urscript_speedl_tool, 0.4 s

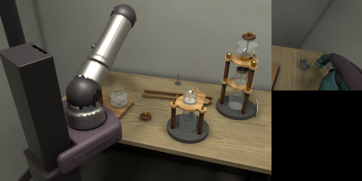R -213 699 1433, -1 100 1, -60 -1 80, 78, tips 15 0 124, 24 93 125, 6 93 125, -9 40 66, -21 39 60. Base. Camera 848, -2 52 85, 100 3 0

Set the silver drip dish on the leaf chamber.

speedl(in_tool([0.030, 0.172, 0.144, 0.02, 0.02, -0.03]), a=5)
rq_move(48)
set_thumb([0.000, 0.000, 0.000])
set_index([0.000, 0.000, 0.000])
set_middle([0.000, 0.000, 0.000])
set_ring([0.000, 0.000, 0.000])
set_little([0.000, 0.000, 0.000])
set_base([0.000, 0.000, 0.000])
